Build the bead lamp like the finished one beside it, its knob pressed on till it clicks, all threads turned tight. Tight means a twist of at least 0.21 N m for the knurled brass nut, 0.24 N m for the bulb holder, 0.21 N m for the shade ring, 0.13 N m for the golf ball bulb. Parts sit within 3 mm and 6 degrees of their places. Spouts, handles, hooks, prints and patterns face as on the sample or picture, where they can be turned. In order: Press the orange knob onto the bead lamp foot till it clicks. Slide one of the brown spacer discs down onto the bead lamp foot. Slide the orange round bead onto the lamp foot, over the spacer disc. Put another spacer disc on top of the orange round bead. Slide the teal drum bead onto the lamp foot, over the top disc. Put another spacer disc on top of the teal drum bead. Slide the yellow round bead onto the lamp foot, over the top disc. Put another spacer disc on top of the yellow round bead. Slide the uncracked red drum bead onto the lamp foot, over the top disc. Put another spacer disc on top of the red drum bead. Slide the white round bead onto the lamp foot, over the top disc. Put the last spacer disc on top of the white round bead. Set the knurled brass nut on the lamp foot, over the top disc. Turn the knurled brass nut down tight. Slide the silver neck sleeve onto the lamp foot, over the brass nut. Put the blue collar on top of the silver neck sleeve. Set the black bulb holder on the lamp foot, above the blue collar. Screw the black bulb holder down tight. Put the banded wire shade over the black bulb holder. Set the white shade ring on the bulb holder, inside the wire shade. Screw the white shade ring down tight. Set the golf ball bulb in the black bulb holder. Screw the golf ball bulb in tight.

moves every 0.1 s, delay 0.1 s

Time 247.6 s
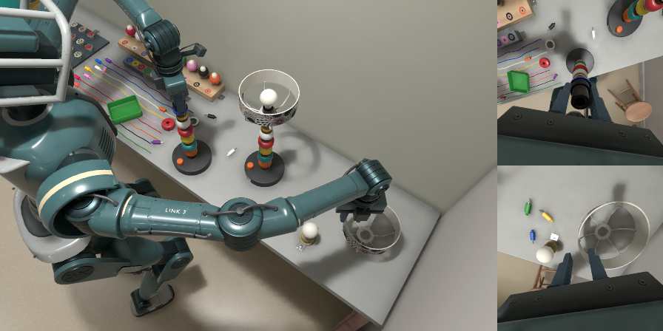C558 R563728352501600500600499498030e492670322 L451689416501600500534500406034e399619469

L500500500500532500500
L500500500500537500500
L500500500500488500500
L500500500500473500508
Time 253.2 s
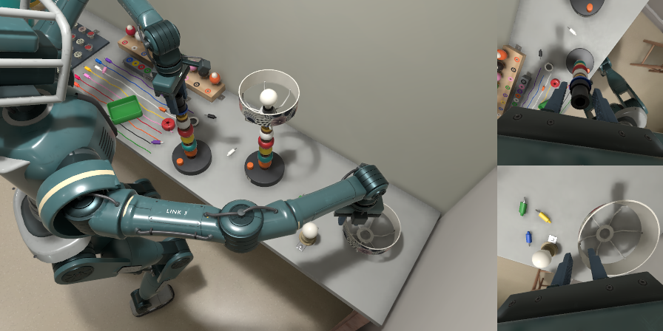C558 R562734352501600500600499498030e493672322 L450689416501600500470500405048e402625473

R500514500
R500508500
hold
hold
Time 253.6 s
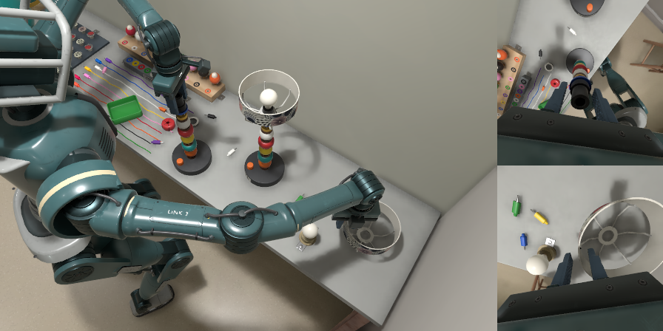C558 R562739352501600500600499498030e492675323 L450689416501600500470500405048e402625474

R500500500500500500470
hold
hold
hold
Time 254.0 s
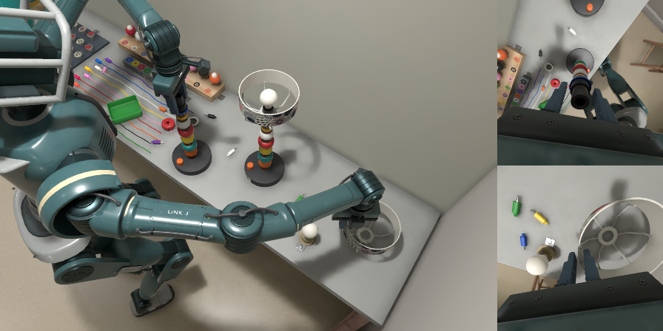C558 R562739352501600500600499498010e493675323 L450689416501600500470500405048e402625473

hold
hold
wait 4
R500488500 L500489500
R497475500500499500500 L500476500
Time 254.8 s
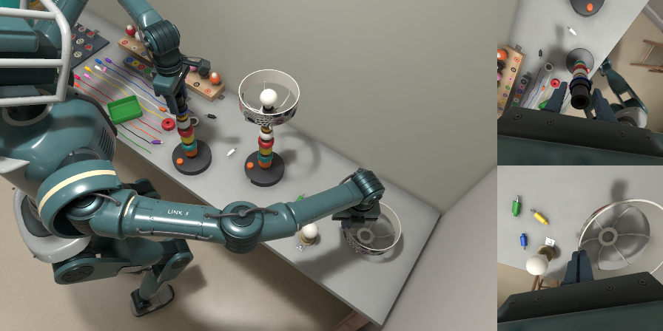C558 R562739352501600500600499498002e493675323 L450690416501600500470500405048e402625473

R485463500501496500500 L499462501
R471459500501493500500 L497457505500499500514
R462459499501491500500 L491467519500496500500e479489507
R457461500502490501500 L485484534500493500500
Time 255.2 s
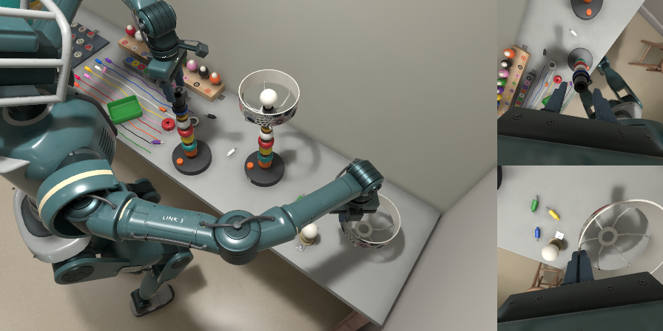C558 R556725352502600500600498503002e490668313 L450676417501600500470500404049e399622473

R454462500502489501500 L483504543500491500500
R454463500502489501500 L484521542500489500500
R455463500502489501500 L489535537500487500500
R455462500502489502500 L494542530500486500500
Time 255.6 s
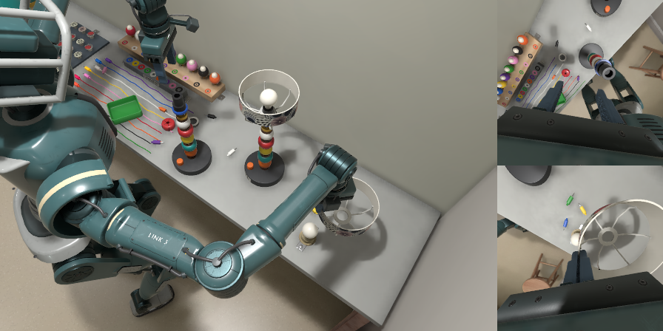C558 R538709351502600503598497518002e484664296 L444675432501600500483500402062e387623483

R456462500502488502500 L500547523501485500500
R456461500503488502500 L503550518501485499500e500514510
R457460499504488502500 L506551515500485499500e504514508
R458458499504487503500 L507550514500485500500e509515506
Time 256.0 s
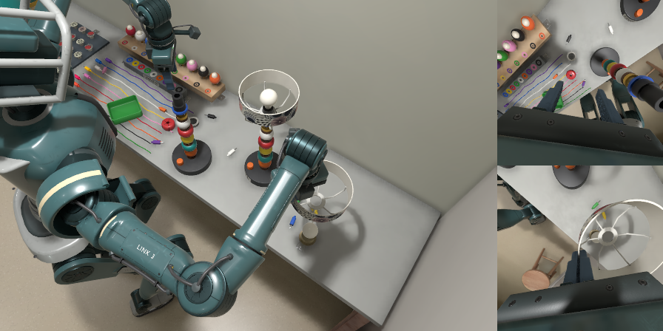C558 R520693351500600506594498534002e478661288 L443695443501600500504500400062e384630490

R459457500504487503500 L508551514500485500500
R460457500504487503500 L509551513500485500500
R460456500504486503500e493483497 L509551512500485500500
R460456502504485504500e490473497 L509550512500485500500
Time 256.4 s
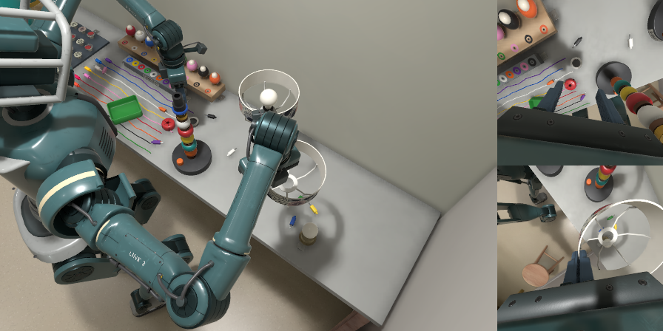C558 R503676350496599511587498550002e475658285 L446716449501600500526500403062e389638493

R459458507504484504500e489468500 L509548511500486500500
R458462514503483503500e492469505 L508544509500488500500
R457470522501482501500e497471513 L505535505500493500500
R457477529499481499500e502472520 L502524502
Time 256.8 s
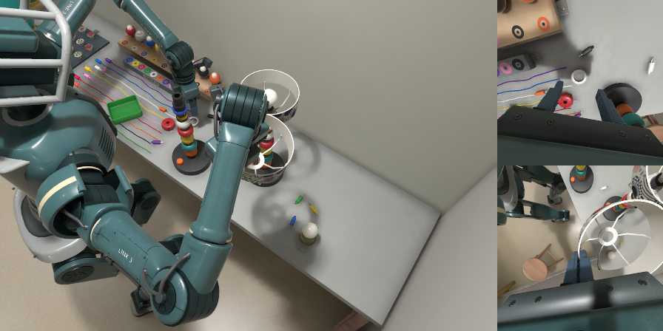C558 R486659353488598514573499568002e471646285 L450737454500600500545500411062e396647493

R458486535498481498500e504472526 L501513501
R461492540498482497500e505472531 L500504500500500500500
R464498543498483496500e505473536
R467502545498483495500e504474541
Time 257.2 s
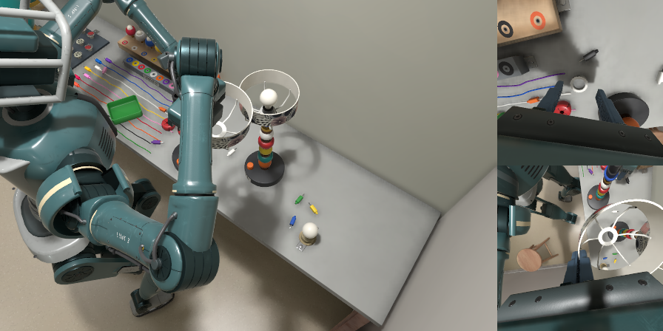C558 R468652367488599507552500585002e473634296 L450743454500600500547500412062e398650493

R468506547498483495500e502475545
R470508547498484494500e499476548
R472510546498485494500e497479548
R474511542499486494500e495483546
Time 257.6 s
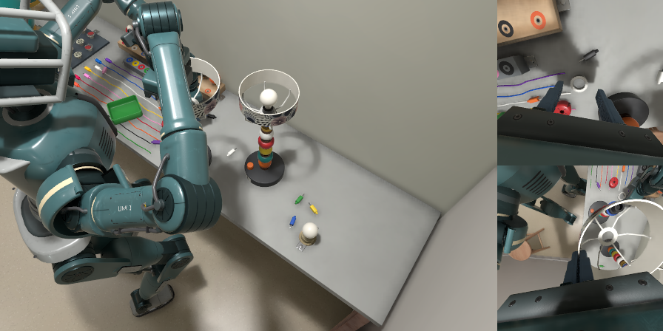C558 R454654385495600501530501595002e473623314 L450743454500600500547500412062e398650493

R481513531500490496500
R490513518501495498500
R497508506501498499500
R500503501
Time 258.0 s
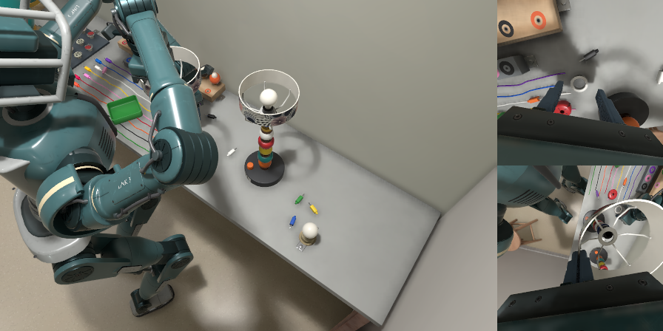C558 R446660398501600499515500599002e472619329 L450743454500600500547500412062e398650493

hold
hold
hold
R503503502500498500500
R505506504500496500500
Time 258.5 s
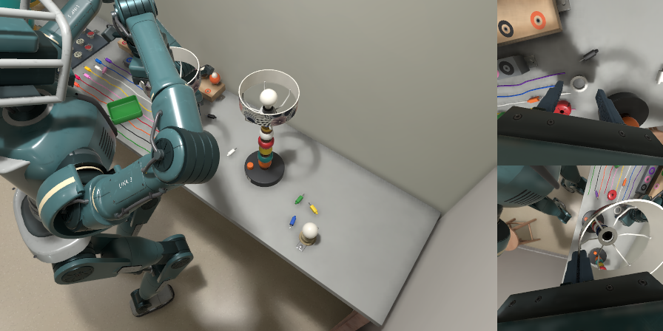C558 R446660399501600500514500599002e472619329 L450743454500600500547500412062e398650493

R504508503
R501507501
R500506500
R500506500
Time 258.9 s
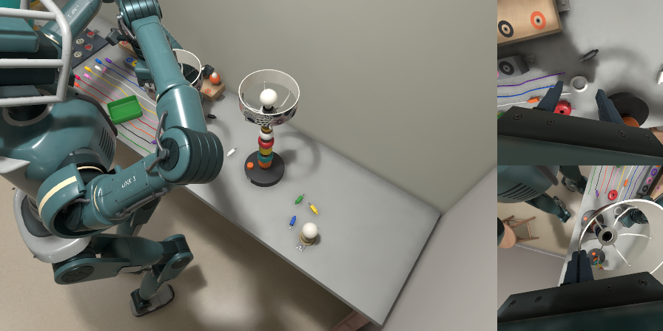C558 R447663400501600500511500599002e474620330 L450743454500600500547500412062e398650493

hold
hold
hold
R500506500 L498508499
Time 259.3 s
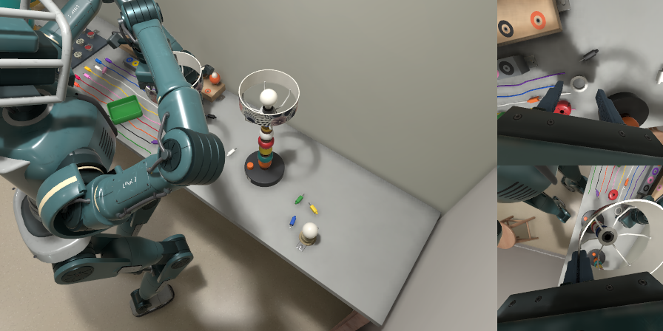C558 R447665400501600500511500599002e474621330 L450743454500600500547500412062e398650493

R500512500 L497516499e503512502
R500514500 L496521498e503521504
R500512500500500500518 L497520499
R500507500 L498517499
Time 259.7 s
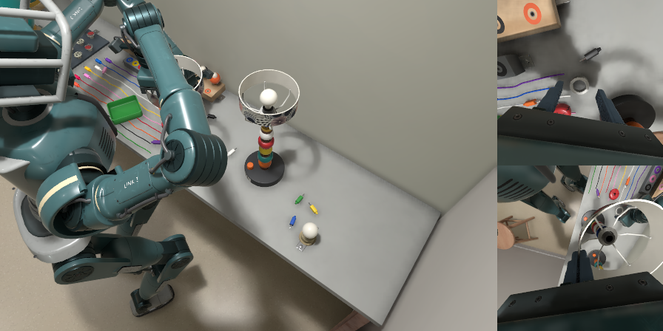C558 R447669400501600500511500599002e475622330 L449749454500600500547500411062e399655494

L499514500
L500508500
hold
R500500500
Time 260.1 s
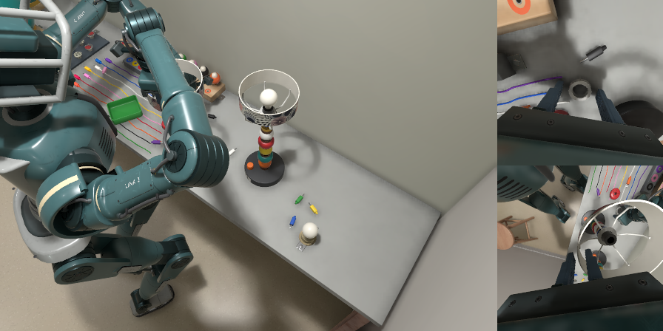C558 R447670400501600500511500599020e476622330 L449754453500600500547500412062e400659494

L500500500500500500472
hold
hold
hold
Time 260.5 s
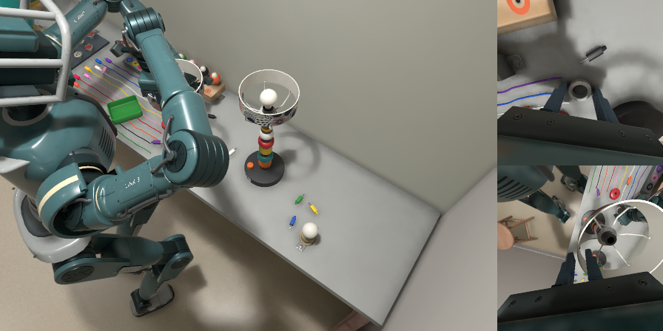C558 R447670400501600500511500599020e476622330 L449754453500600500547500412045e400659494

hold
hold
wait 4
R500488500 L500487500
R502476499e493492497 L500473501500499500500
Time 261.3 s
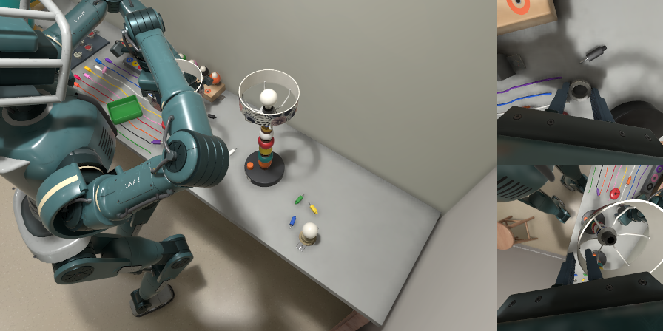C558 R447670399501600500511500599020e476622330 L449754453500600500547500412040e400659494

R513472492501505500500e494494488 L499458503500495500500
R527478483500510500540e499501478 L498450506499491501500
R540491475500514501540e504510470 L498444508499488502500
R545504472500517501539 L497443509499487503500
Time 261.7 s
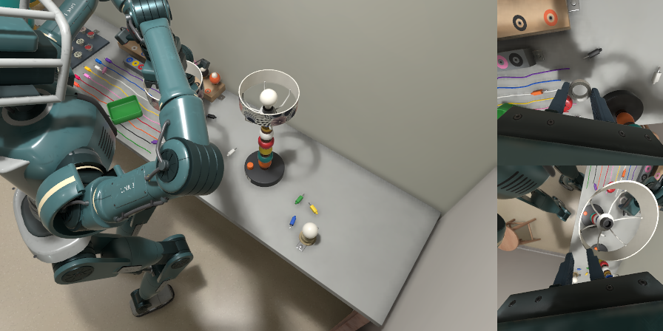C558 R454660395501600500520500598029e474621325 L448736455500600500554500416040e394651496

R546513471500518501500 L497442509499486503500
R545517471501518501500 L498442508498486502500
R543522471501518502500 L499443507498485502500
R542525472501518502500e502523469 L499443505498485502500e486477494
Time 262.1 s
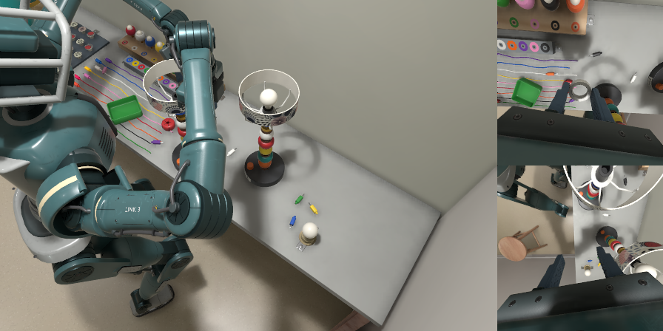C558 R474665383499600502545499589064e477630311 L447711459498600497570499429040e385641496

R540527473501518502500e500522472 L499443502499486502500e489476491
R539528474502518502500e499524473 L499443499499486501500e491477489
R538531474502518502500e499525476 L500443494499486501500
R538534475502519502500e498524478 L502443488500486501500
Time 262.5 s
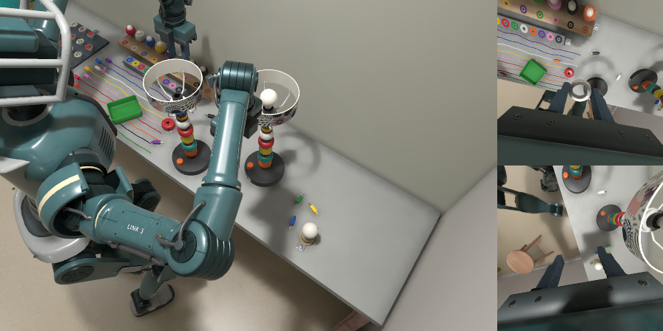C558 R491677372496600505567499575064e478640299 L447687459497600494584499445040e380631493

R538535477502519501500 L503446481501487500500
R537536478501519500500 L504450475501489500500
R537537479500519500500 L505454468501489500500
R537538481499519499500 L505460460501489499500
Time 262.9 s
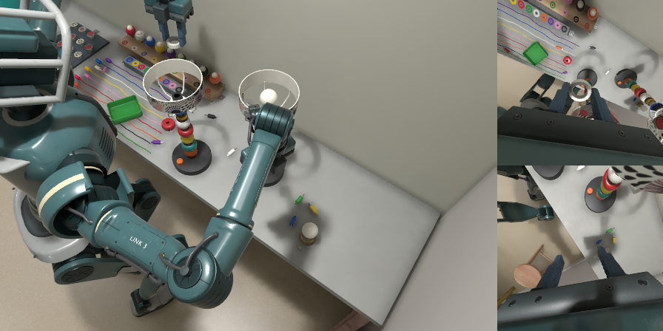C558 R507691363496600508585499553064e477650291 L448665450498600494592500461040e380621485

R538539483498519499500 L505470453502488499500
R537540484497519498500 L504480448502487499500
R536540486497519498500e506507506 L503493445502486500500
R535540487496519499500e508504511 L502503444502487499500
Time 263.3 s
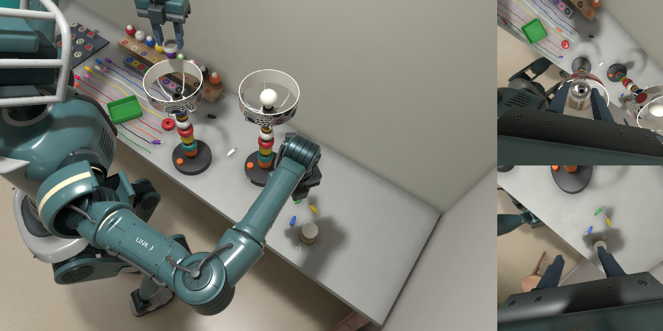C558 R522708356499600506596499529064e478655290 L450653430500600497598500479040e385612472

R534541487496518499500 L501514446502488499500
R532544488496517499500 L501523452502489500500e511491467
R524546492497513499500 L501536470501493500500
R514546496498508499500 L500546488500497500500
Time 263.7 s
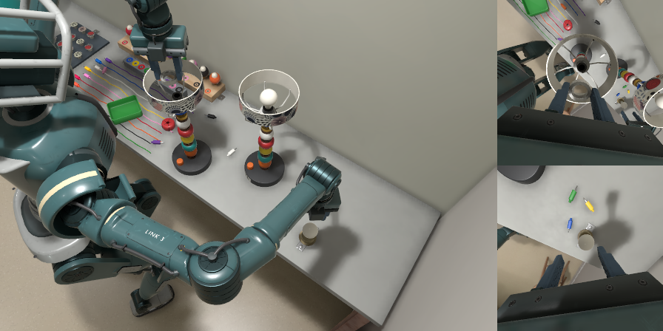C558 R536726350501600501600499503064e482658295 L450660409500600501600500496040e390607457

R505538499 L500541499
R501527500 L500529501
R500513500 L500514500
R500504501 L500505500
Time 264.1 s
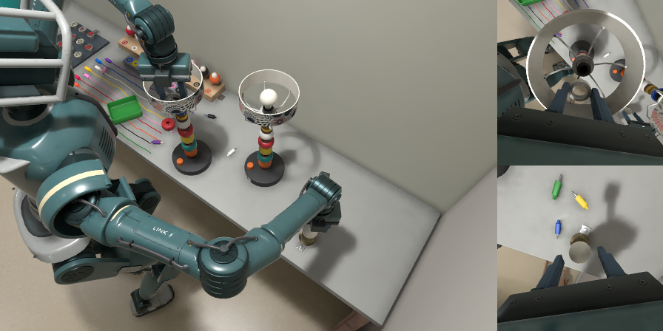C558 R538741350501600500600499499064e485664299 L450676408500600500600500497040e394609457

L500500501
hold
hold
hold
L500500509
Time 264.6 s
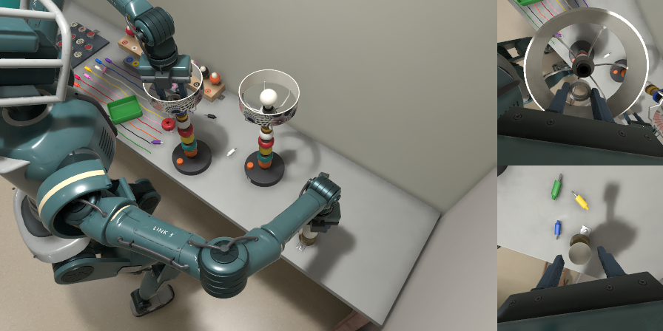C558 R538741350501600500600499499064e485664299 L450676408500600500600500497040e394609457

L501501517
L501502522
L501503520
L500506512
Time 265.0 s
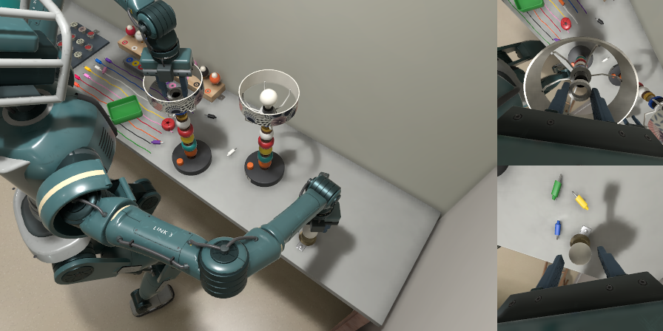C558 R538741350501600500600499499064e485664299 L451676415500600500600500497040e393610461

L500508504
L500508501
L500507500
hold
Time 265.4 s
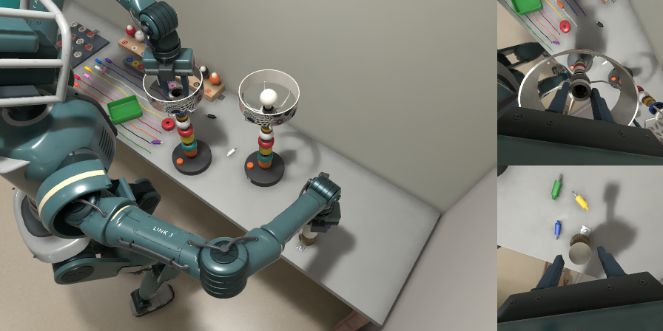C558 R538741350501600500600499499064e485664299 L451679417501600500600499497040e392611463

hold
hold
hold
L500504501
L500508501
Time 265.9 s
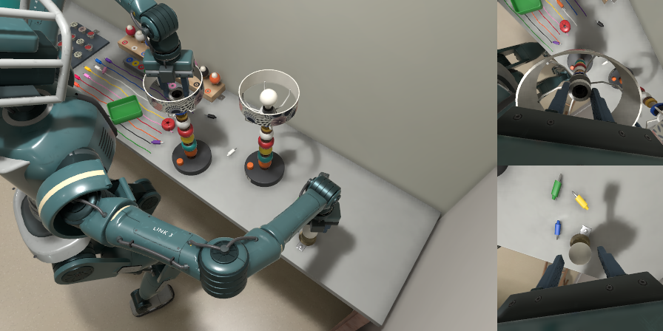C558 R538741350501600500600499499064e485664299 L451680417500600500600500497040e393611463

L500510501
L500508501
L500506501
hold
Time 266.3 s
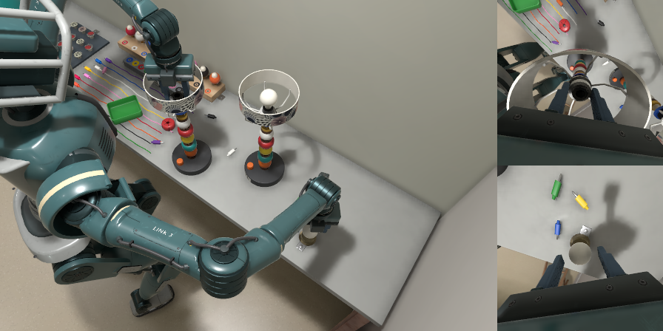C558 R538741350501600500600499499064e485664299 L451683417500600500600500497040e394612463

hold
L501503501500513500490
L501503501500528500500
L501503501500541500500
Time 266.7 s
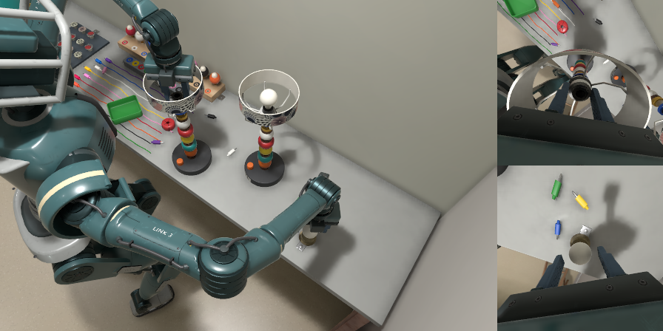C558 R538741350501600500600499499064e485664299 L451683416500600500599500485040e394612464

L501503501500549500500
L501503501500554500500e510516513
L501502501500555500500
L501502500500555500500
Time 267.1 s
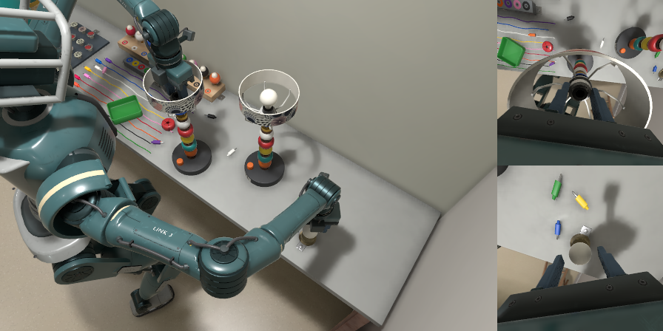C558 R538741350501600500600499499064e485664299 L451683416500600500565500424040e398618469

L501502500500554500500
L501502500500555500500
L501502500500556500500e509516508
L501502500500555500500
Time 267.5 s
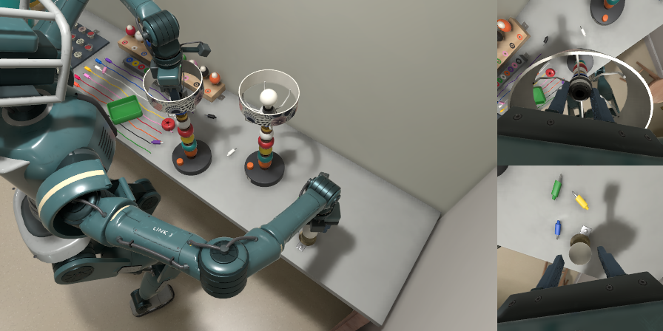C558 R538741350501600500600499499064e485664299 L451683416500600500493500400040e402626474

L501502500500555500500
L500502500500555500500
L500501500500555500500
L500501500500556500500e507514504
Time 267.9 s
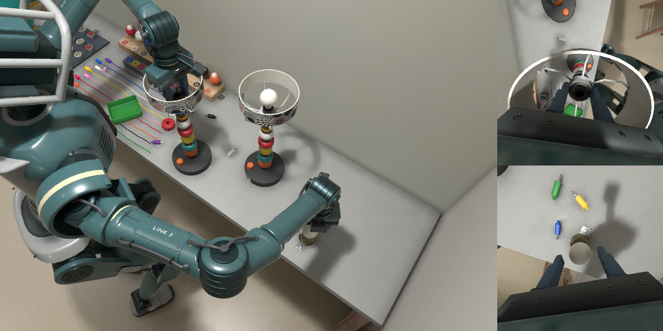C558 R538741350501600500600499499064e485664299 L451683416500600500425500434040e406632476

L500501500500556500500
L500501500500555500500
L500501500500554500500
L500501500500554500500
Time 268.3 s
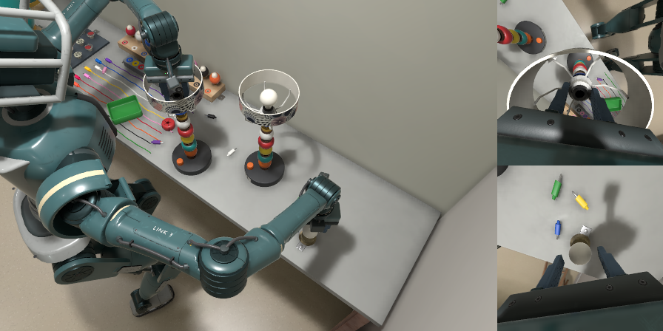C558 R538741350501600500600499499064e485664299 L450683415500600500400500508040e409638478

L500501500500554500500e505511501
L500501500500555500500
L500501500501555500500e501503501
L500500501500555500500e500501500
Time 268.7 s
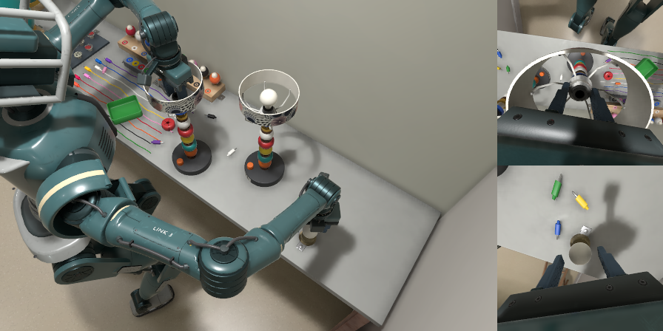C558 R538741350501600500600499499064e485664299 L450684416500600500435500576040e411644478

L500500501500554500500e499499501
L500500501501555500500e500499500
L500500500501553500500
L500500500501545500500
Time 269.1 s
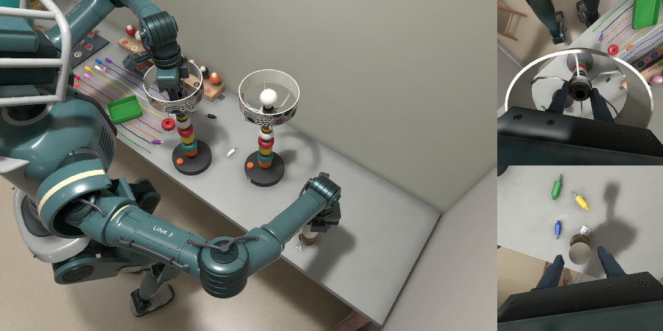C558 R538741350501600500600499499064e485664299 L450684416500600500507500600040e411644479

L500500500500536500510
L500500500500521500500
hold
hold
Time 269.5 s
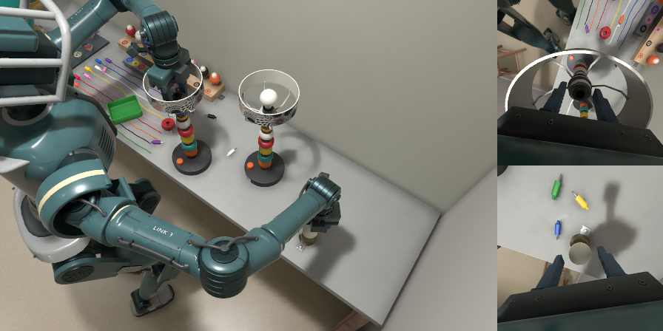C558 R538741350501600500600499499064e485664299 L450684416500600500548500588050e413648479

L500500500501498500500
L500500500500487500500e497494500
L500500500500472500500
L500500500500458500500
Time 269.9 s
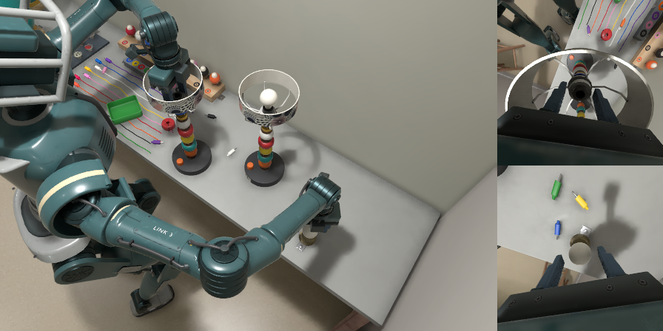C558 R538741350501600500600499499064e485664299 L450684416500600500542500591050e412647479

L500500500500448500500
L500499500500444499500e492484499
L500500500500443499500
L500500500500443500500
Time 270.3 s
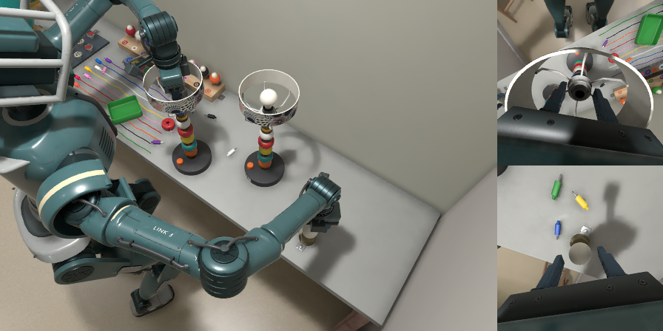C558 R538741350501600500600499499064e485664299 L450684416501600501465500594050e410641478

L500500501499443500500e492484498
L501499500499443500500
L500500500500443500500
L500500500500443500500e492484494
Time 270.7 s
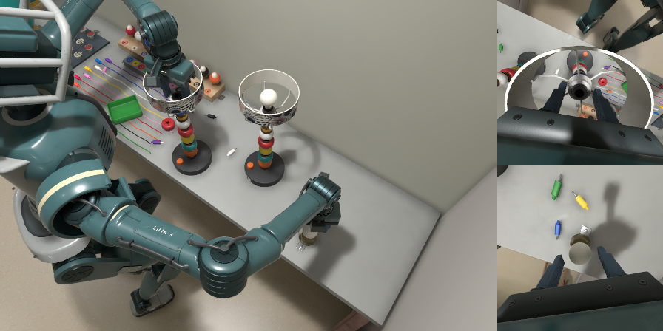C558 R538741350501600500600499499064e485664299 L450683416500600500407500537050e407635477

L500500500500444500500
L500499500500444499500
L500500500500444500500e490482492
L500500500500443500500
